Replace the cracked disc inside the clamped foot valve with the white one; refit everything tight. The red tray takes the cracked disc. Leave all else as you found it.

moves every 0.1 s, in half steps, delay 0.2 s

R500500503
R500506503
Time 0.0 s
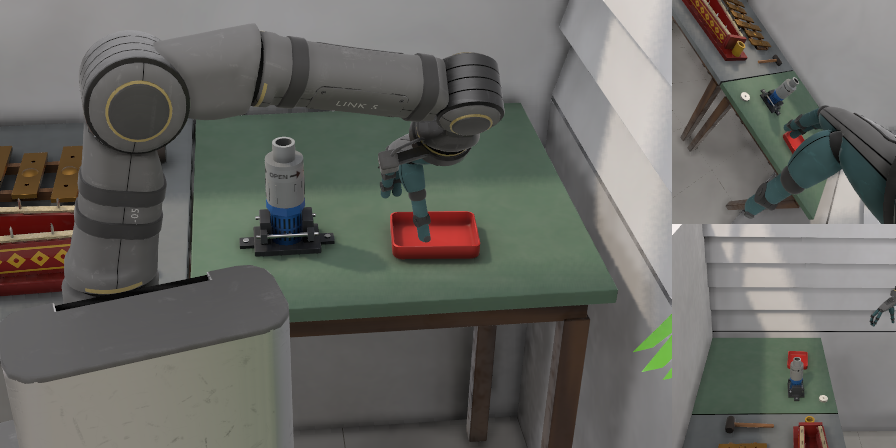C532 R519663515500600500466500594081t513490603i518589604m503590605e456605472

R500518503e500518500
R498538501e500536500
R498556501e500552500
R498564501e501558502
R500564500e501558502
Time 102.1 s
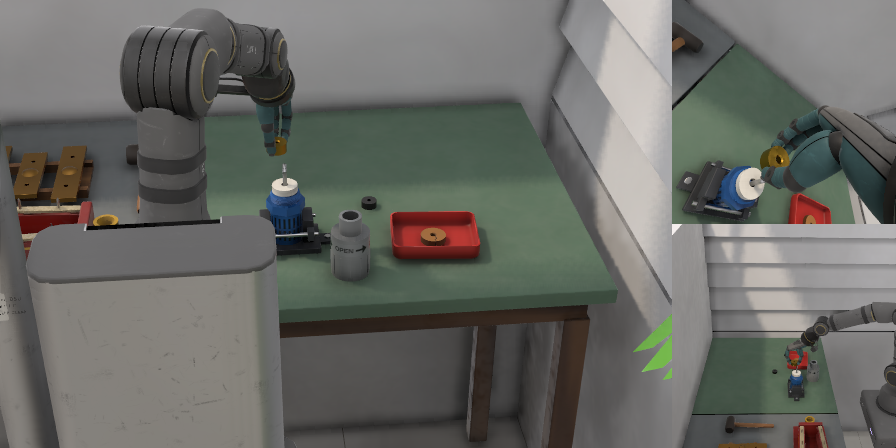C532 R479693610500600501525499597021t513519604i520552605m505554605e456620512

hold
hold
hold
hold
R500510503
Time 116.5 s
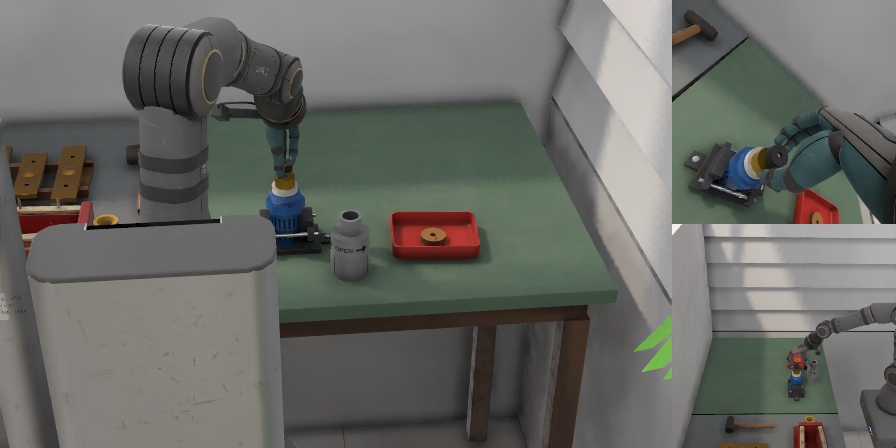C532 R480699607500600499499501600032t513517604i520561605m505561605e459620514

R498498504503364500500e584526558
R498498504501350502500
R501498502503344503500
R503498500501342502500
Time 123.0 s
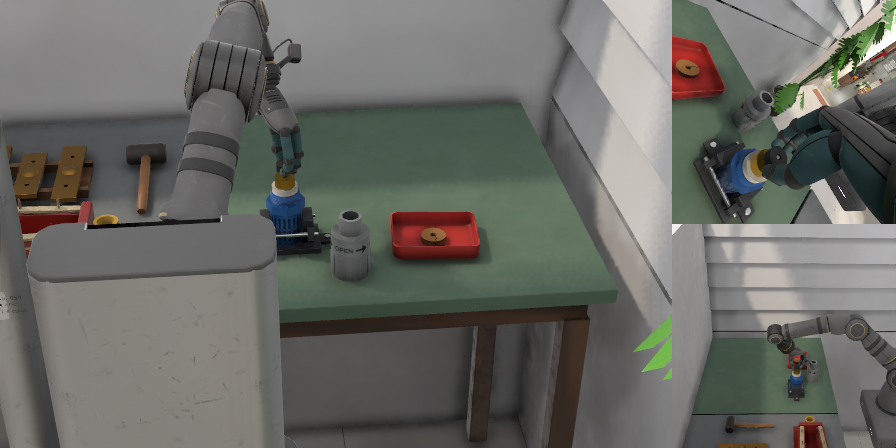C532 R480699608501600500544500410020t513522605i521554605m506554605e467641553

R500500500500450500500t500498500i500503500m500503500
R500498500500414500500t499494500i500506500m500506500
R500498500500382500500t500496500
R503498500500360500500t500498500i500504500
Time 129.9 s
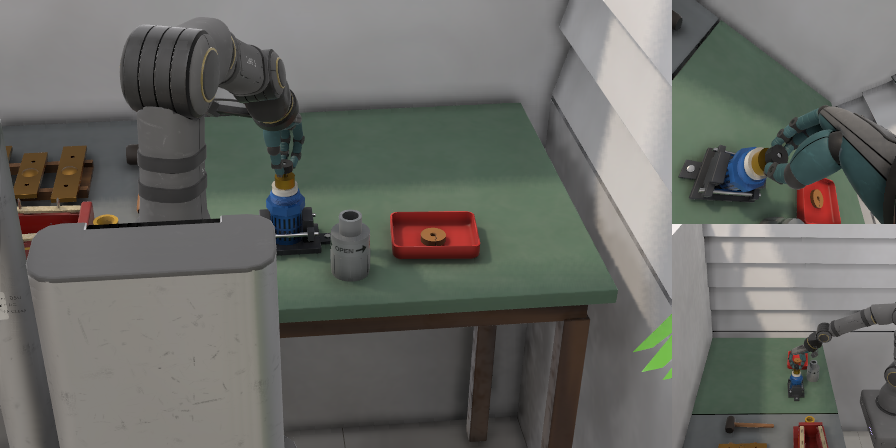C532 R480700608499600500547501588017t513525604i521554605m505554605e457620514

R503498503500634497500
R503498503502648496500
R504498502499656496500
R503498500499658496500e528556625
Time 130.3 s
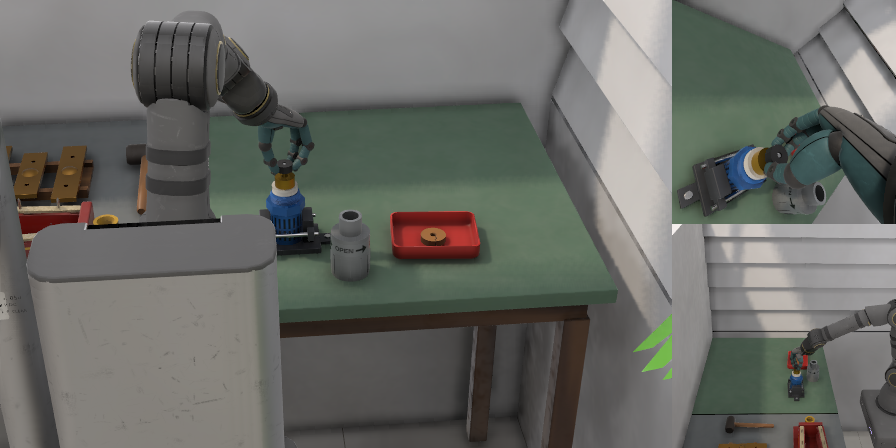C532 R480700608498600500595501531017t513524604i521554605m505554604e460622523

R503498500497660497500
R502498499499660498500t502515496m500495499
R502498499499652498500
R502498499499634498500
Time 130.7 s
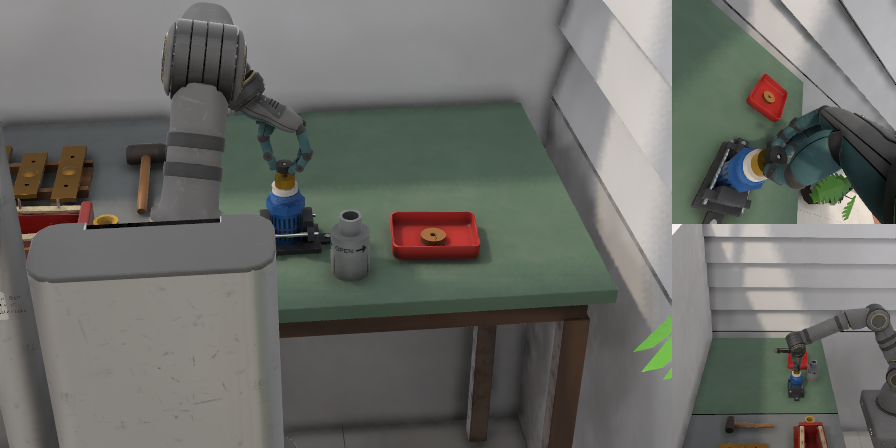C532 R480700608499600501585501447017t513524604i520553605m505553605e464631542

R502500499497604500500
R502500499497564500500
hold
R502498499
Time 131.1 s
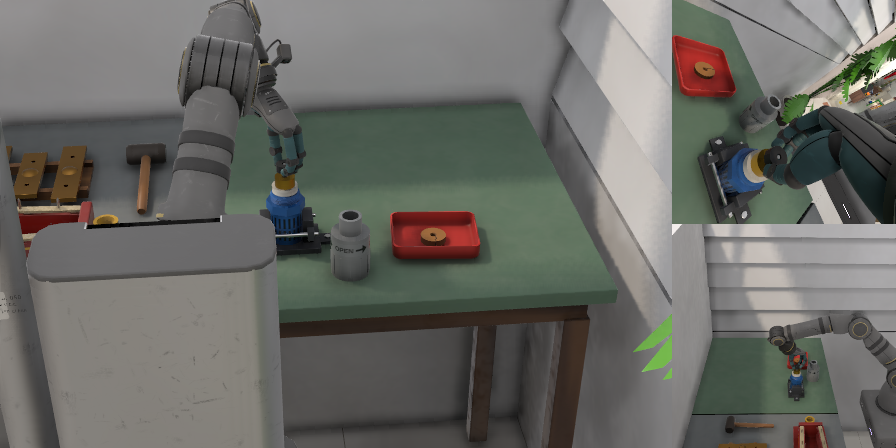C532 R480700608500600500547500412017t513523604i520553605m505553605e466640552

hold
hold
Rt502513496i498494498
R502498499500496500500t501505499i499498499m500499499
R502498499500494500500t500499500i500501500m500501500
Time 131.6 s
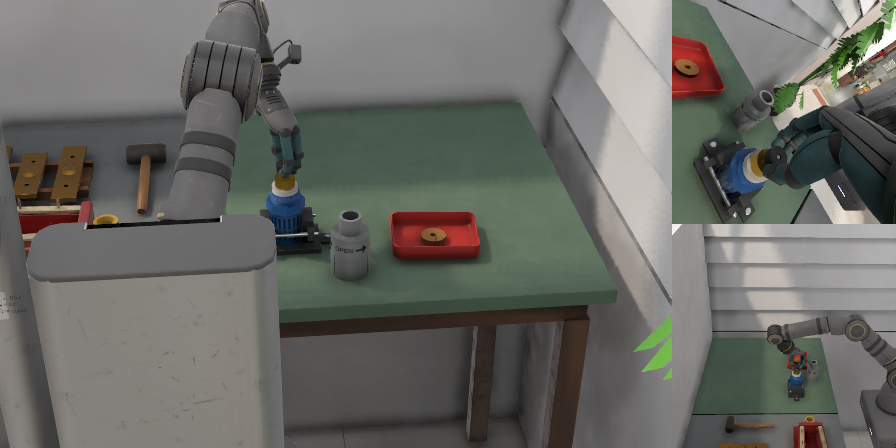C532 R480700608500600500543499410017t513523604i520553605m505553605e466641553

R500498500500488500500t500499500i501501500
R500500500501464502500t500499500i501502500m500502500
R500500500501434502500t500498500i500503500m500503500
R500500500501396502500t500495500i500505500m500506500
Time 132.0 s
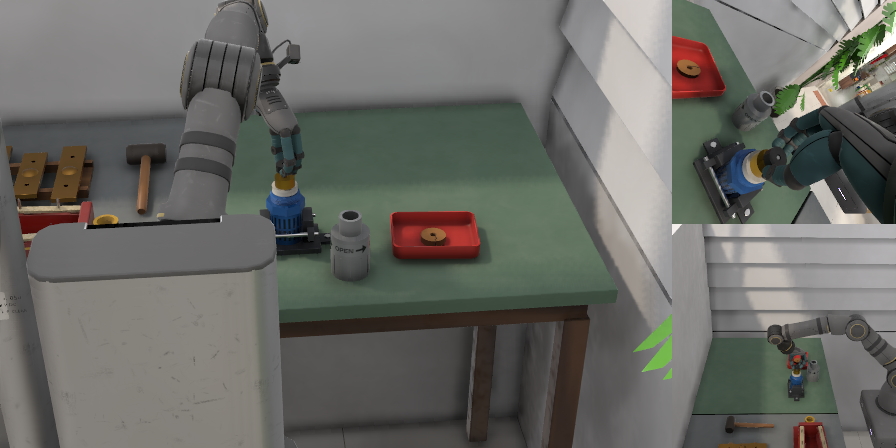C532 R480700608501600500546499411021t513521605i520554605m505554605e465640552

R501498502500370500500t500496500i500505500m500506500
R501498502500352500500i500504500
R500498500499346498500
R500498500499344498500
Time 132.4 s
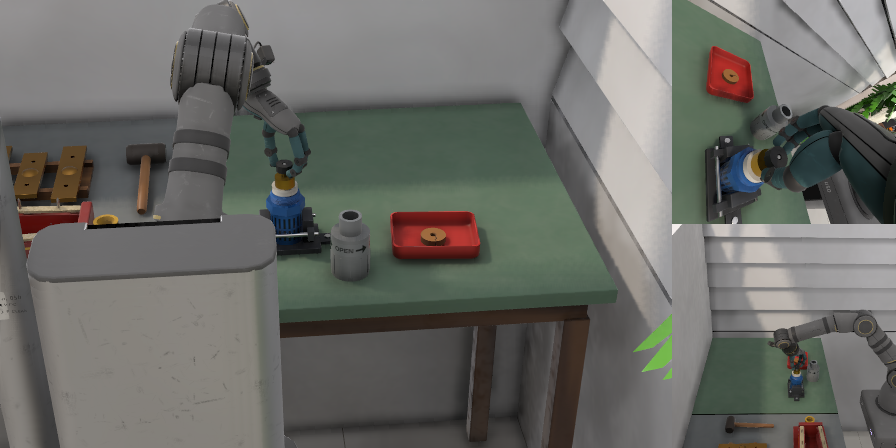C532 R481700608499600501591501458030t513517605i521560605m505560605e463631542

R499500498500344500500
R499500498500348500500
R499500498500356500500
R500500500502372499500
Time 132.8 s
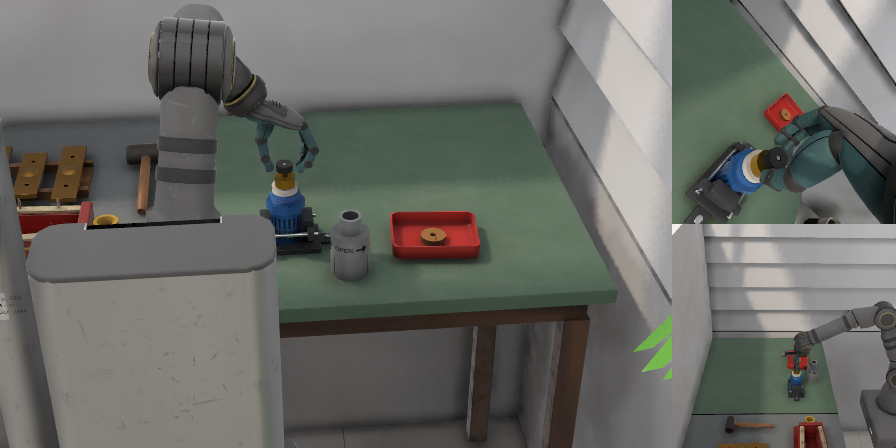C532 R480700608499600499592501540031t513517605i520561605m505561605e460622523

R501498502503392500500
R503498503503408500500
R503496503503416500500
R503498503502418499500
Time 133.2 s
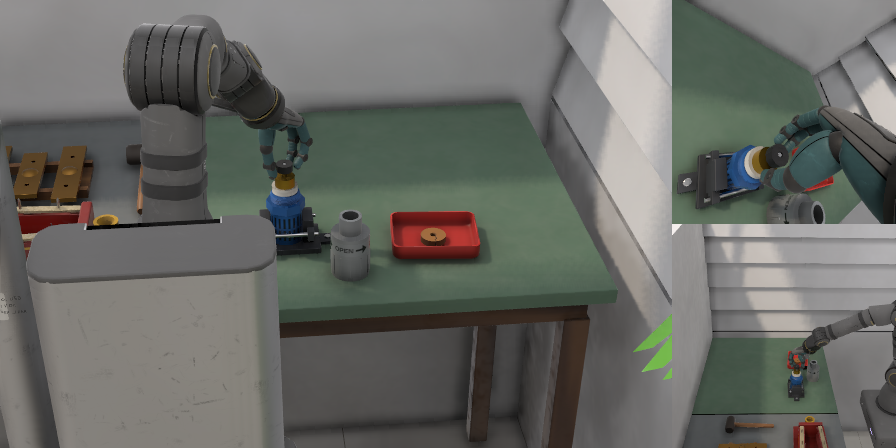C532 R480700608499600499549501587031t513517605i520561605m505561605e457620514

R503498503502416499500
R501498504503414500500
R501498504503408500500
R499496506503390500500
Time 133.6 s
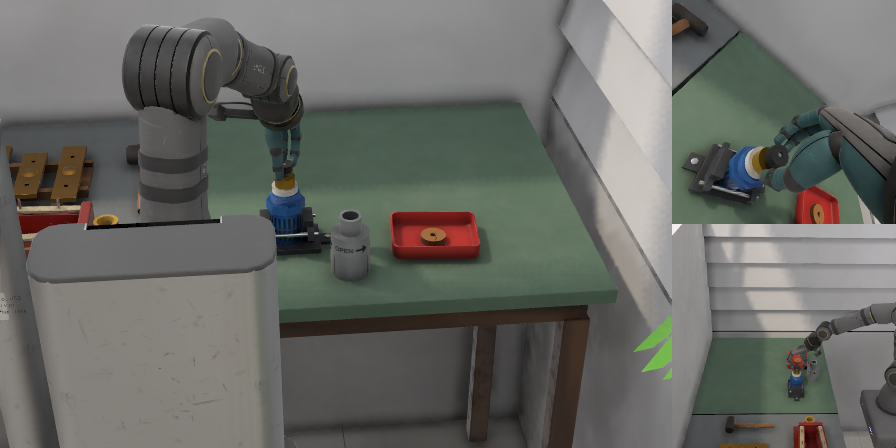C532 R480700607500600498507502600031t513517605i520561605m505561605e459620515

R498498504503368500500e570522556
R500498503501352502500
R501498502503344503500
R503498500503342503500
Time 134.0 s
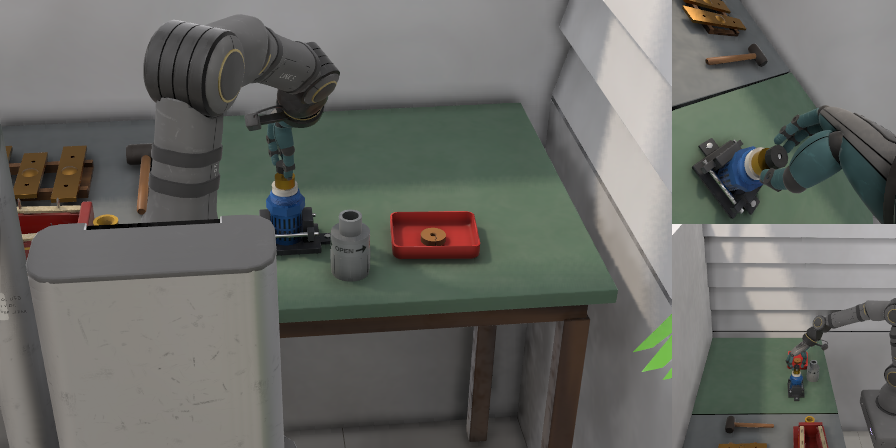C532 R480700608501600499444501583031t513517605i520561605m505561605e468623522

R502500499501342502500
R502500499500344500500
R502500499498348501500
R502500499498362501500
